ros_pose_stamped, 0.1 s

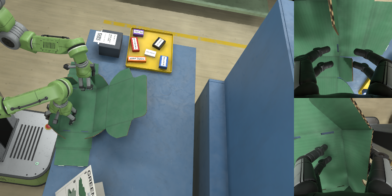R 348 -64 841, -10 0 -100, -100 -1 10, 75, tips 19 -46 147, 18 45 147, -18 44 146, -18 -40 146. L 435 137 865, 17 2 -99, -8 100 0, 55, tips 18 32 131, 18 -39 141, -18 -31 130, -18 32 130. Base. Camera 641 -627 2064, 6 52 -85, 99 11 13
right_pose: {position: {x: 0.3482, y: -0.0644, z: 0.8413}, orientation: {x: 0.708, y: -0.704, z: -0.036, w: 0.034}}
right_gripper: {position: 0.0751}
right_thumb: {thumb_x: 0.0185, thumb_y: -0.0463, thumb_z: 0.1465}
right_index: {index_x: 0.0184, index_y: 0.0448, index_z: 0.1467}
right_middle: {middle_x: -0.0184, middle_y: 0.0444, middle_z: 0.1462}
right_ring: {ring_x: -0.0184, ring_y: -0.0404, ring_z: 0.1463}
left_pose: {position: {x: 0.4350, y: 0.1366, z: 0.8650}, orientation: {x: -0.037, y: 0.996, z: 0.005, w: 0.085}}
left_gripper: {position: 0.0545}
left_thumb: {thumb_x: 0.0183, thumb_y: 0.0316, thumb_z: 0.1308}
left_index: {index_x: 0.0184, index_y: -0.0389, index_z: 0.1409}
left_middle: {middle_x: -0.0184, middle_y: -0.0313, middle_z: 0.1304}
left_ring: {ring_x: -0.0184, ring_y: 0.0315, ring_z: 0.1304}
base: {forward: 0.0000, left: 0.0000, turn_left: 0.000}

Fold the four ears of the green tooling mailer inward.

right_pose: {position: {x: 0.3407, y: -0.0663, z: 0.8262}, orientation: {x: 0.705, y: -0.705, z: -0.057, w: 0.058}}
right_gripper: {position: 0.0555}
right_thumb: {thumb_x: 0.0185, thumb_y: -0.0353, thumb_z: 0.1465}
right_index: {index_x: 0.0184, index_y: 0.0441, index_z: 0.1460}
right_middle: {middle_x: -0.0184, middle_y: 0.0428, middle_z: 0.1463}
right_ring: {ring_x: -0.0184, ring_y: -0.0547, ring_z: 0.1474}
left_pose: {position: {x: 0.4412, y: 0.1206, z: 0.8716}, orientation: {x: -0.038, y: 0.996, z: 0.004, w: 0.085}}
left_gripper: {position: 0.0508}
left_thumb: {thumb_x: 0.0183, thumb_y: 0.0311, thumb_z: 0.1311}
left_index: {index_x: 0.0184, index_y: -0.0349, index_z: 0.1349}
left_middle: {middle_x: -0.0184, middle_y: -0.0313, middle_z: 0.1303}
left_ring: {ring_x: -0.0184, ring_y: 0.0321, ring_z: 0.1308}
base: {forward: 0.0000, left: 0.0001, turn_left: 0.000}
